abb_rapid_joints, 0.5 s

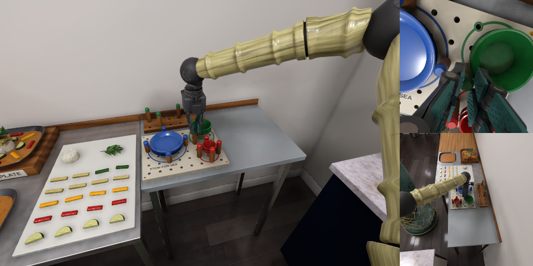R joints 123 23 55 99 -61 -68 50, 743 -27 89, 0 0 -100, 17 -99 0, 15. Torso joints 568. Base. Head -4 39. Camera 136 -6 549, 77 -5 -63, -7 -100 0
MoveAbsJ [123.2,23.4,54.6,99.1,-61.1,-67.6,50.2], vmax, fine, tool0;
g_MoveTo 15.4;
Set_torso [567.7];
Set_base [0.0,0.0,0.0];
Set_head [-4.0,39.0];

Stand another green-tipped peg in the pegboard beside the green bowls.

MoveAbsJ [123.2,23.4,54.5,99.2,-61.2,-67.5,50.3], vmax, fine, tool0;
g_MoveTo 26.6;
